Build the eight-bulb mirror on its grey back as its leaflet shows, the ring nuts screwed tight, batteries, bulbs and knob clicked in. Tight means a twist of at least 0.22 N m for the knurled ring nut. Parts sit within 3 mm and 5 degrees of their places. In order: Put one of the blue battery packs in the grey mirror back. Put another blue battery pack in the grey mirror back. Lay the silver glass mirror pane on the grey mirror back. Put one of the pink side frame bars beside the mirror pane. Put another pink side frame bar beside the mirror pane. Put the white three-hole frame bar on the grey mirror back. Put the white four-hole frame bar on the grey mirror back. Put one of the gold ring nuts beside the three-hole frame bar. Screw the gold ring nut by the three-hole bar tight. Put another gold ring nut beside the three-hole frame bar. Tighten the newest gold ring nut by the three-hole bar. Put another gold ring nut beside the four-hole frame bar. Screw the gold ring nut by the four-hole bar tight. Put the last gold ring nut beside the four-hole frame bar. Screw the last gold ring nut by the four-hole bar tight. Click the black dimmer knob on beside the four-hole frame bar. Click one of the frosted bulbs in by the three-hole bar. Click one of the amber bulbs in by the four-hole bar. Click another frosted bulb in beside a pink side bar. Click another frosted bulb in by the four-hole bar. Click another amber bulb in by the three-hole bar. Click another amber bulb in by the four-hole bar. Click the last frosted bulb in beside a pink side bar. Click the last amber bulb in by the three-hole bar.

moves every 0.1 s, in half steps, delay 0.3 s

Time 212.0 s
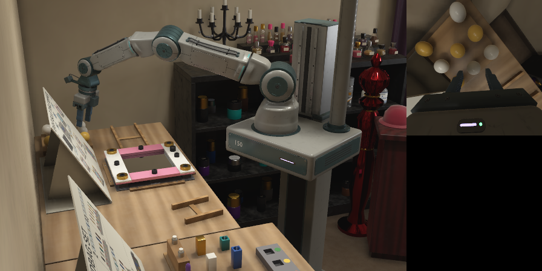C522 R384672710480598507531500595052e472587672

R490550501
R489560502
R490552501
R494530501
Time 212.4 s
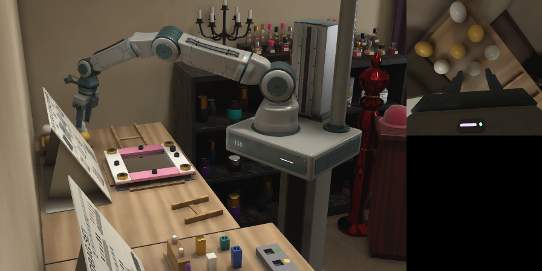C522 R384674710479598507531500595052e471588672

R497514501
hold
hold
hold
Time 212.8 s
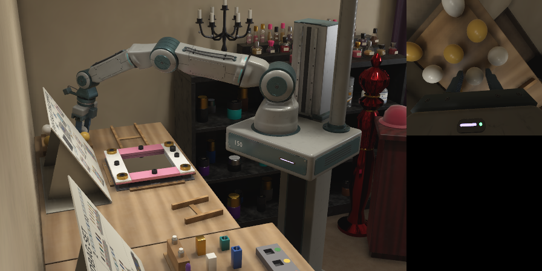C522 R382684710480598507531500595052e470597673

R500500500500500500460
R500500500500500500460
R500500500500500500462
hold
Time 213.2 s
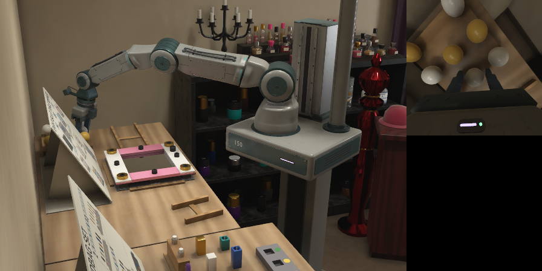C522 R382685710479598507531500595052e470598674

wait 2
R500474500
R505450496
R526434478500494500500e514418471
R552440455500488500500e525386454
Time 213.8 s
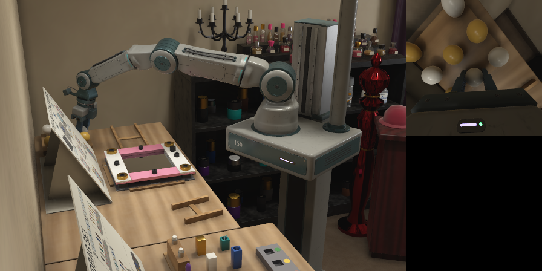C522 R382685710479598507531500595037e470598674

R576450430500484500500
R587464413498484499500
R588478404499484497500
R583486396499482497500
